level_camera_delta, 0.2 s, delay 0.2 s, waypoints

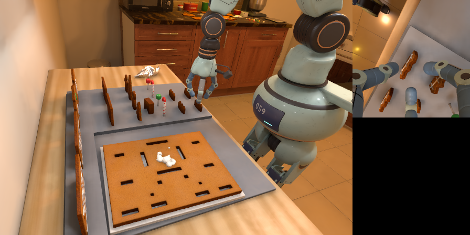R 123 372 722, -1 100 -1, -93 -1 -37, 41, tips 0 -28 147, 25 14 146, -24 14 146. Base. Camera 447, 5 55 83, 100 -10 0

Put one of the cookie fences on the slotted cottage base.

R500520505499499500478t500514500i490495501m510494501 B500500500
